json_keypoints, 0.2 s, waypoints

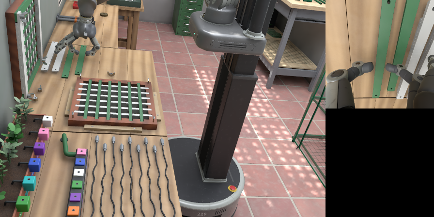R 653 -207 816, 8 1 -100, 99 6 8, 30, tips 0 -28 158, 30 124 157, 0 25 160, -30 124 157. Base. Camera 512 1468 1600, -16 -83 -54, -99 10 13
{"arm": {"points": [644.1, -208.9, 935.4, 628.8, -208.8, 813.8, 678.1, -205.6, 817.7], "thumb": [0.0, -27.7, 157.8], "index": [30.3, 124.1, 156.9], "middle": [0.0, 25.1, 160.5], "ring": [-30.3, 124.2, 157.0]}, "base": [0.0, 0.0, 0.000]}

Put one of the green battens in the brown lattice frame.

{"arm": {"points": [649.5, -215.7, 931.1, 635.2, -215.1, 809.5, 684.4, -214.9, 813.7], "thumb": [0.0, -28.0, 158.7], "index": [30.3, 123.9, 157.4], "middle": [0.0, 24.7, 160.3], "ring": [-30.3, 124.5, 156.8]}}
